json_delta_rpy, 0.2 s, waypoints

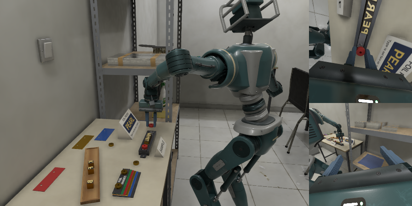R 331 -311 286, 30 95 -7, 93 -28 26, 110. L 257 438 66, 1 0 -100, 78 62 1, 25. Base. Camera -564 1155 534, 71 -64 -31, -67 -74 -1

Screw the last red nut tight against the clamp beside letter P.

{"left": {"position": {"x": -1.9, "y": 1.8, "z": -8.6}, "rotation": {"roll": 0.0, "pitch": 0.3, "yaw": -0.1}, "grip": 0.12}}
